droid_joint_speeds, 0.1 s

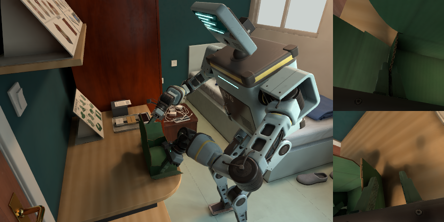R joints 40 47 -33 122 28 -53 66, 522 -215 843, 72 33 -61, -3 -86 -50, 41. L joints 80 29 -83 108 20 -81 79, 527 87 793, 61 -2 -79, -3 -100 0, 3. Torso joints 420. Base. Camera 709 795 1517, -25 -84 -49, -95 31 -3

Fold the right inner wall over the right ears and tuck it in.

[0.15, -0.27, -0.09, 0.08, -0.17, -0.33, 0.06, 0.44, 0.00, 0.00, 0.00, 0.00, 0.00, 0.00, 0.00, 1.00, 0.000, 0.000, 0.000, 0.00]
